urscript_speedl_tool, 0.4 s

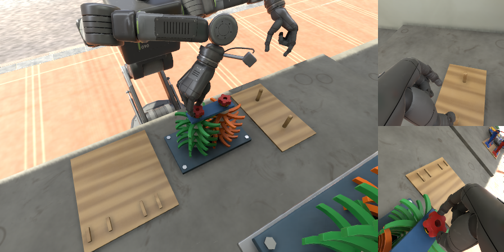R 16 427 380, 0 100 -1, -69 -1 -72, 9, tips 5 30 122, 18 64 125, 7 45 63, -10 43 56, -22 42 51. L 318 393 636, -23 87 -44, -89 0 46, 33, tips 15 -14 124, 15 -80 125, 7 -43 74, -10 -40 66, -21 -39 60. Base. Camera 626, -1 80 60, 100 1 0

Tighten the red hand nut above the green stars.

speedl(in_tool([0.000, -0.003, -0.001, 0.01, -0.01, 0.56]), a=5) # right
rq_move(255) # right
set_thumb([0.004, 0.002, -0.002]) # right
set_index([0.000, 0.000, 0.000]) # right
set_middle([0.000, 0.000, 0.000]) # right
set_ring([0.000, 0.000, 0.000]) # right
set_little([0.000, 0.000, 0.000]) # right
speedl(in_tool([0.000, -0.001, 0.000, 0.00, 0.00, 0.00]), a=5) # left
rq_move(168) # left
set_thumb([0.000, 0.000, 0.000]) # left
set_index([0.000, 0.000, 0.000]) # left
set_middle([0.000, 0.000, 0.000]) # left
set_ring([0.000, 0.000, 0.000]) # left
set_little([0.000, 0.000, 0.000]) # left
set_base([0.000, 0.000, 0.000])
